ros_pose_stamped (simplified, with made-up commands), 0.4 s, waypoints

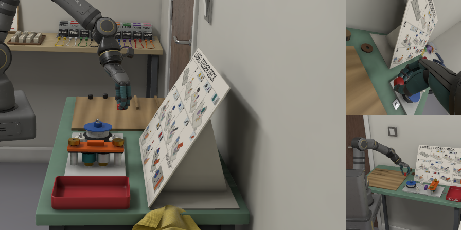R 388 -262 89, 1 0 -100, 9 -100 0, 17, tips 13 23 105, 20 53 105, 5 53 105. Base. Camera -42 -1750 541, 35 89 -29, 93 -35 5
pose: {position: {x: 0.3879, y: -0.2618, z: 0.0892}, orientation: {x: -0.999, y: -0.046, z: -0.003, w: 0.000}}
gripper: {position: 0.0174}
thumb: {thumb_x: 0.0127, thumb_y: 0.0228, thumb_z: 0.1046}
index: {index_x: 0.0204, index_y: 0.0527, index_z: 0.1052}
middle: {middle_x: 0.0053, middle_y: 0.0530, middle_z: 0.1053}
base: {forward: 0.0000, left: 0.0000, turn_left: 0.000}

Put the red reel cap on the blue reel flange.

pose: {position: {x: 0.3140, y: -0.3101, z: 0.0938}, orientation: {x: -0.999, y: -0.045, z: 0.000, w: 0.000}}
gripper: {position: 0.0026}
thumb: {thumb_x: 0.0137, thumb_y: 0.0345, thumb_z: 0.1018}
index: {index_x: 0.0192, index_y: 0.0468, index_z: 0.1043}
middle: {middle_x: 0.0051, middle_y: 0.0479, middle_z: 0.1034}
base: {forward: -0.0001, left: 0.0000, turn_left: 0.000}
